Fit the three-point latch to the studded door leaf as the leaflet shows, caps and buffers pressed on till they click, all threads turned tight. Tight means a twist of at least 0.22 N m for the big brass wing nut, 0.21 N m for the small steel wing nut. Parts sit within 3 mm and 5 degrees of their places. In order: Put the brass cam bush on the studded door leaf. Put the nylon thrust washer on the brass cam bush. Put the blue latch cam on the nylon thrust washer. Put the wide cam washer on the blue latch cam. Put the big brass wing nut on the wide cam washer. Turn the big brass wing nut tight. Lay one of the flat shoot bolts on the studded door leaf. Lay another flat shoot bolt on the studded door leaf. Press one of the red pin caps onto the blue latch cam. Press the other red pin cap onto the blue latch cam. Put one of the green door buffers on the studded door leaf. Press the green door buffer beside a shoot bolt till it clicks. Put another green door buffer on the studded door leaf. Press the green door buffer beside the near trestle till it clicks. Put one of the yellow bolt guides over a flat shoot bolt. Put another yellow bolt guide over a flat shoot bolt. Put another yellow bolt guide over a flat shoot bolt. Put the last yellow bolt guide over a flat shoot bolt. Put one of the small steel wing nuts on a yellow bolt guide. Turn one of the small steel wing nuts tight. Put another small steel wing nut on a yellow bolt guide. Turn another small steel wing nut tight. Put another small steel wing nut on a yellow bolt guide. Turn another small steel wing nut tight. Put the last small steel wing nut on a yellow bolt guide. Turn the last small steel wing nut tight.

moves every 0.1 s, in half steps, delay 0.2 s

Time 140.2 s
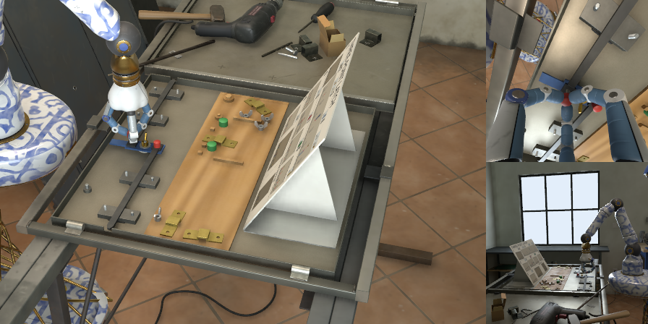C538 R435770630499600499596501474011t500486631i511506632m488507631e379649626

R504504500
R502504500
R500504500
R500506500
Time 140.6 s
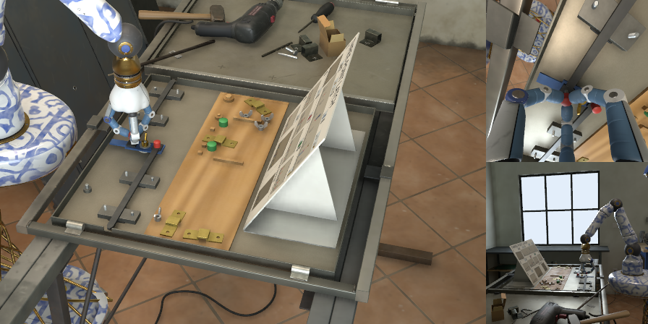C538 R436771630499600499596501473011t500486631i511506632m488507631e380650625

R500508500
R500508500
R500508502
R500510502
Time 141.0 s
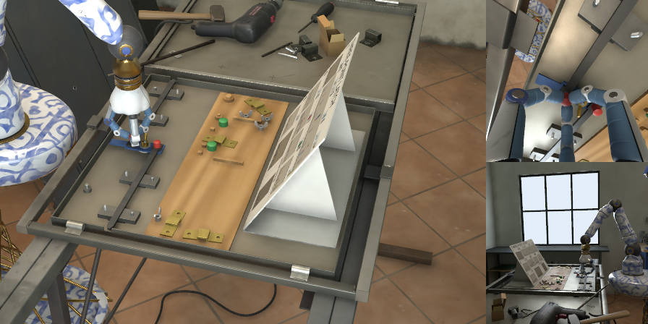C538 R436772630499600499596501474011t500486631i511506632m488507631e381650624

R500510500
R500510500
R500510500m508493494
R500512500
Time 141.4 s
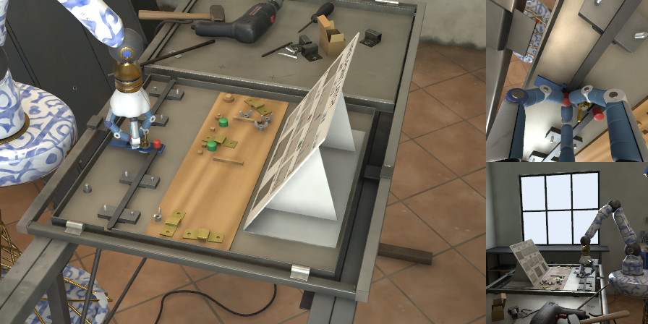C538 R436774630499600499596501474010t500486631i511506632m488507631e383651624

R500512500
Ri492497496m509494495
hold
hold
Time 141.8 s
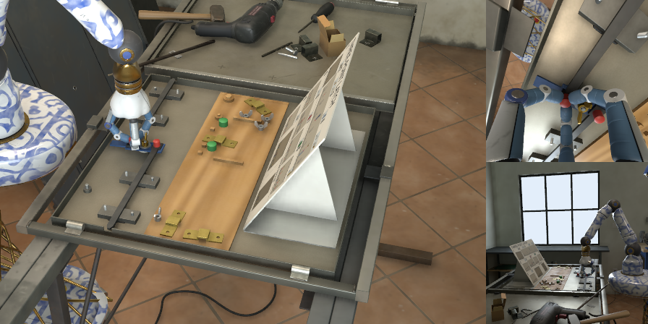C538 R436775630499600499596500474011t500485631i510506631m487506630e384651623

R500506500t500503498i496498499m505497498
R500502500t500499500i499500500m501500500
Ri501500500m499500500
Rt500499500i501501500m498501500
R498502500t500498500i502501500m498501500
R498500500t500497500i503502500m497501500
Rt500496500i504502500m497501500
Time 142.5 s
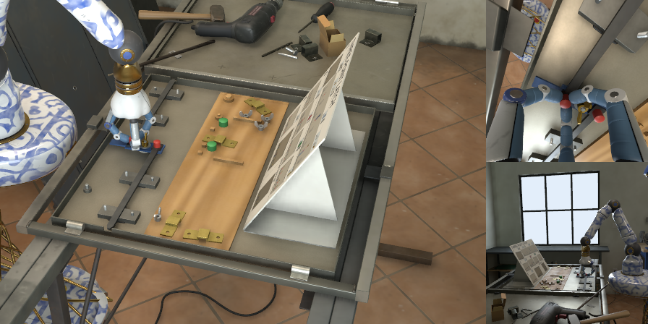C538 R436775630499600499596501474013t500484631i511506631m486507631e384652623

Rt500496501m499501500
R500498500t500498500m499501500
R500492500t500497501i505503501m497502501
R500486500m497503501
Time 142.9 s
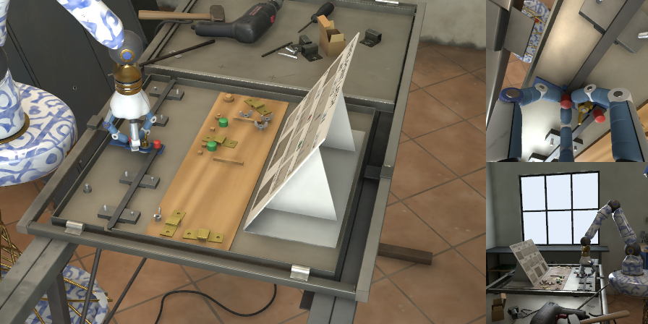C538 R436775630499600499596501474020t500480631i515508631m484508631e384651623

R500476500m497503502
R502470500i502502501
R500468500
R504470502
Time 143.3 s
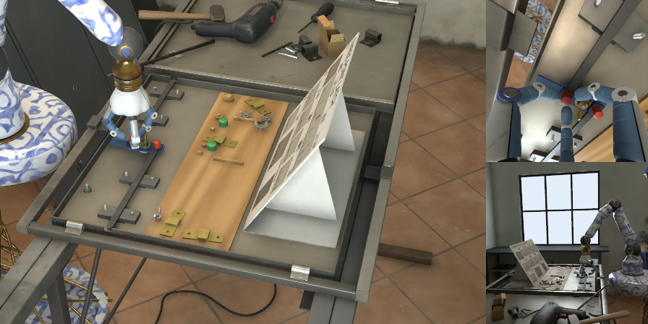C538 R436772630499600499596501474028t500477632i519511632m481511632e382650625

R516482507500498500500
R535494514500494500500
R561500523502488500500
R582500532502484500500e565530469
